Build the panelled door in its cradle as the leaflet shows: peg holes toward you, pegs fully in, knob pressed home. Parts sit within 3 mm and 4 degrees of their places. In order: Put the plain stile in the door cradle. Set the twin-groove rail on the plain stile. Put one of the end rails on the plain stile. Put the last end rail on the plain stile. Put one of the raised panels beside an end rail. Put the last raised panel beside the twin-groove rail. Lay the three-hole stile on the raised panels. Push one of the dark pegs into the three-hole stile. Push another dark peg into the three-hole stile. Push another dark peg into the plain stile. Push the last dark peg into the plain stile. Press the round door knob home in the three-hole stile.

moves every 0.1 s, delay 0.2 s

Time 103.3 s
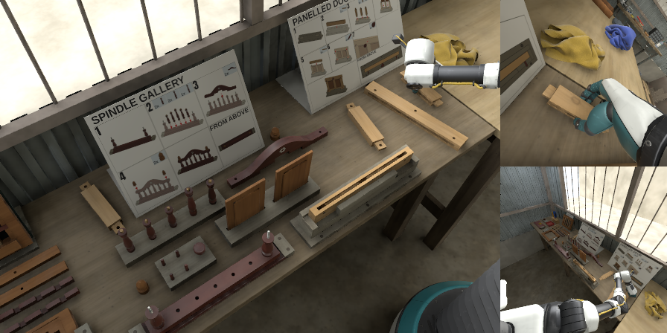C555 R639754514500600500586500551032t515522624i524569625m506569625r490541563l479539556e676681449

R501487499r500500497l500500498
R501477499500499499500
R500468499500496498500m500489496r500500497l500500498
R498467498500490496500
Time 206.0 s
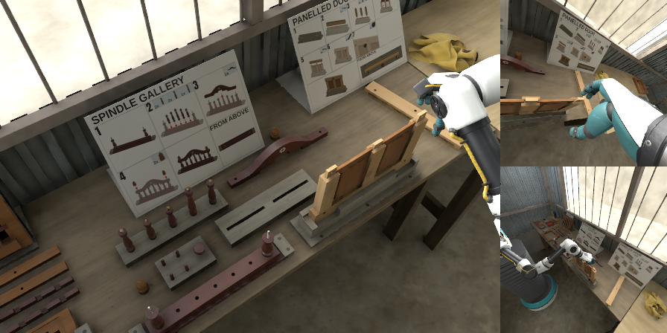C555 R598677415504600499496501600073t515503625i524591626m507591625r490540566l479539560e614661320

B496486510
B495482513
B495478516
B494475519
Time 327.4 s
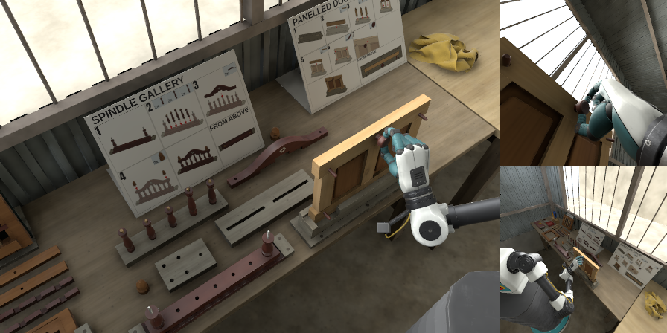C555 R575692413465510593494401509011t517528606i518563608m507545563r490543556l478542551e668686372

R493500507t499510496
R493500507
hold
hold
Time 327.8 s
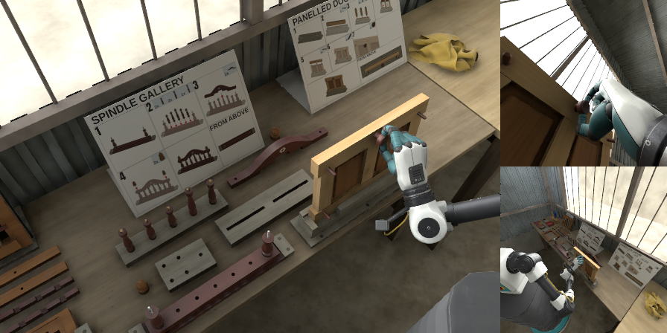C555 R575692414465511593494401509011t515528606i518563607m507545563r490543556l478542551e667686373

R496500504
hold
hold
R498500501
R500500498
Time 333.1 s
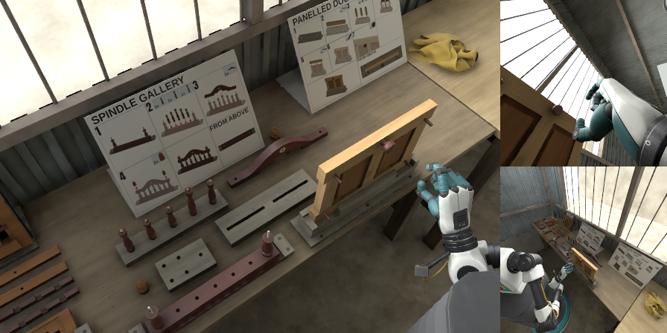C555 R592692388465503594498400502027t516518606i516576607m506543574r490540566l479539559e682685349

done
